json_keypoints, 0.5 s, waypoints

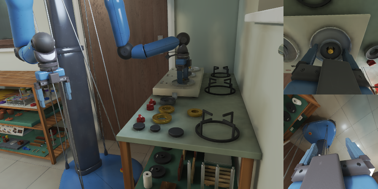R 215 -220 129, 0 0 -100, 0 -100 0, 94. L 334 459 76, 0 0 -100, 28 -96 0, 81. Base. Camera 1010 -464 384, -71 63 -32, 68 73 -7
{"right": {"points": [215.2, -220.0, 248.7, 215.2, -163.0, 128.7, 215.2, -277.0, 128.7]}, "left": {"points": [334.3, 459.1, 196.4, 348.3, 410.4, 76.4, 319.9, 507.5, 76.4]}, "base": [0.0, 0.0, 0.000]}

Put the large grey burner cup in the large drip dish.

{"left": {"points": [340.3, 434.5, 223.5, 353.4, 379.5, 103.5, 327.1, 489.6, 103.6]}}
